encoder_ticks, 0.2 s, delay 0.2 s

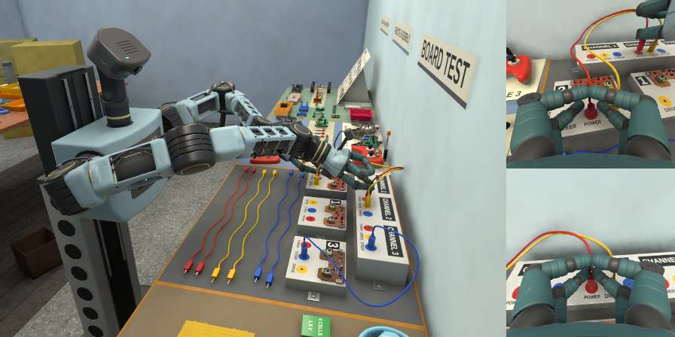R joints 112 -8 -121 55 -121 55 0, 724 45 121, 91 -5 -41, -7 -100 -2, 0, tips 19 -4 109, 19 8 109, -19 9 131, -19 -8 131. L joints 114 67 -116 126 -150 47 -11, 583 207 78, 90 -17 -41, -18 -98 1, 0, tips 19 4 109, 19 -8 109, -19 -17 131, -19 17 131. Torso joints 484. Base. Camera 612 -814 539, -21 88 -43, 97 22 -1
3323,1952,677,2676,666,2670,2046,0,19,-4,109,19,8,109,-19,9,131,-19,-8,131,3345,2813,723,3486,337,2577,1925,0,19,4,109,19,-8,109,-19,-17,131,-19,17,131,484,0,0,2048

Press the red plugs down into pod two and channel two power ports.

3327,1956,676,2689,662,2674,2055,0,19,-3,108,19,5,107,-19,-6,124,-19,6,124,3345,2812,723,3486,337,2577,1925,0,19,3,108,19,-5,108,-19,-17,131,-19,18,130,484,0,0,2048
